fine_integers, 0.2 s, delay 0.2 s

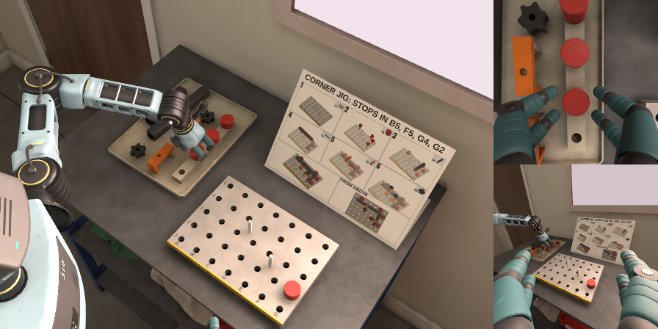R 439 -128 321, 31 94 -15, 95 -32 -2, 112, tips 19 -66 131, 19 66 131, -19 66 131, -19 -66 131. L 390 490 61, 20 19 -96, 69 -72 0, 43, tips 18 30 131, 19 -30 131, -19 -30 131, -19 30 131. Base. Camera 382 -401 1192, 10 58 -81, 99 -16 0
43898,-12842,32083,-15745,-11103,-13378,11170,1858,-6584,13116,1857,6569,13122,-1857,6568,13122,-1857,-6568,13122,39011,49017,6108,-27945,-11298,-3883,4348,1835,2984,13092,1857,-2984,13058,-1857,-2959,13068,-1857,2985,13070,0,0,0

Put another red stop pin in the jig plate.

43875,-12850,32092,-15732,-11105,-13390,11170,1858,-6583,13117,1857,6567,13123,-1857,6567,13123,-1857,-6567,13123,38956,48967,4419,-27949,-11303,-3904,4345,1831,2978,13095,1857,-3008,13060,-1857,-3011,13067,-1857,3017,13062,0,-2,0
